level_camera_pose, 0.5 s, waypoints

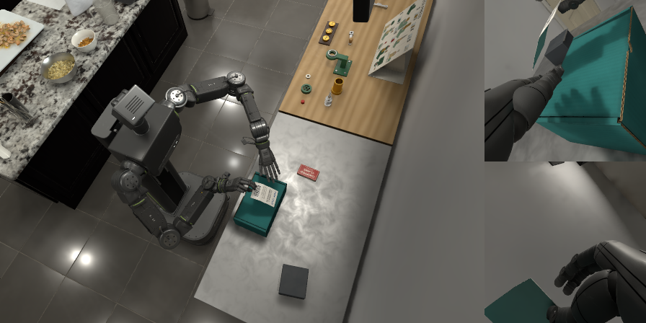R -68 1327 506, 90 24 -36, 29 -96 7, 20, tips 12 22 104, 20 55 105, 5 55 105, -8 34 56, -18 33 50. L -13 1421 640, 4 99 -14, -29 15 95, 26, tips 47 -87 63, 22 -121 81, 4 -129 86, -15 -121 82, -33 -104 71. Base. Camera 1549, -8 90 43, 100 9 0
R483832376590524464529404507020t500500500i500500500m500500500r500500500l500500500 L497855410504599486471515595026t500500500i500500500m500500500r500500500l500500500 B500500500

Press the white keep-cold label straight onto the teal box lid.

R483834376586533461537407502020t502500501 Li500499499m501500500r500501500
